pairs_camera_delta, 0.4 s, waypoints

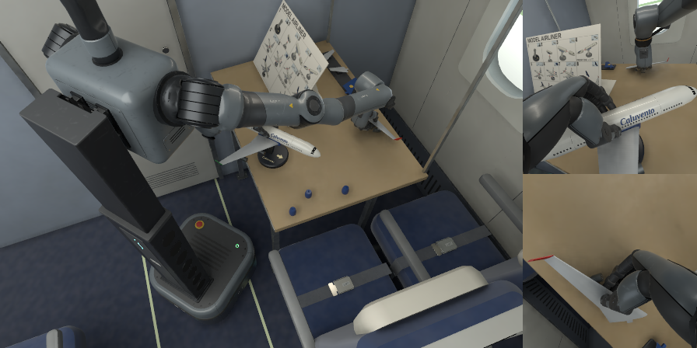R 422 -196 1362, 62 5 78, -56 72 41, 6, tips 17 34 124, 24 55 125, 6 57 125, -13 41 67. L 30 -151 1220, 45 63 63, -54 76 -37, 30, tips 16 -25 123, 26 -69 124, 6 -73 125, -14 -43 56. Base. Camera 1939, -6 -55 -84

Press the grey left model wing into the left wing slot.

R: position x=+1 y=+0 z=+1 grip=-6 thumb thumb_x=+1 thumb_y=+9 thumb_z=-2 index index_x=+0 index_y=-5 index_z=-1 middle middle_x=+0 middle_y=-4 middle_z=-1 ring ring_x=+0 ring_y=+0 ring_z=-2 | L: position x=+1 y=+0 z=+3 rotation rx=+0.8 ry=+0.1 rz=+0.0 grip=-15 thumb thumb_x=+6 thumb_y=-51 thumb_z=-28 index index_x=-3 index_y=+29 index_z=-12 middle middle_x=+0 middle_y=+33 middle_z=-17 ring ring_x=+0 ring_y=+0 ring_z=+0 | base forward=+0 left=+0 turn_left=+0.0
